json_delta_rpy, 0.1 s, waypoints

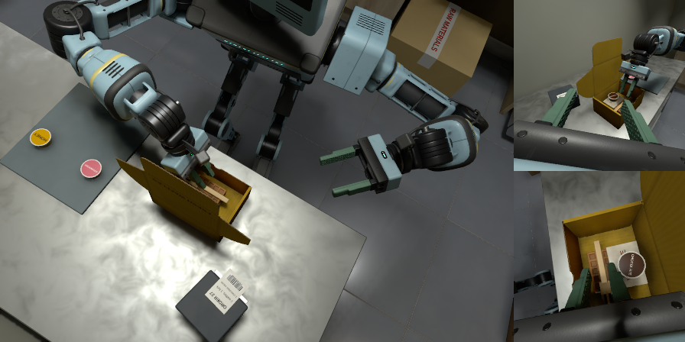R 530 24 904, 7 48 -87, 99 -14 1, 26. L 477 282 1071, 58 -78 -23, -81 -53 -24, 70. Base. Camera 835 169 1752, -41 -4 -91, -38 92 13

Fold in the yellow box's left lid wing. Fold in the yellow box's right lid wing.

{"right": {"position": {"x": -2.7, "y": -6.5, "z": 15.0}}, "left": {"position": {"x": 7.1, "y": -1.4, "z": -4.0}, "rotation": {"roll": 1.1, "pitch": 0.8, "yaw": -0.5}, "grip": 0.33}, "base": {"forward": 0.2, "left": -0.3, "turn_left": 0.0}}
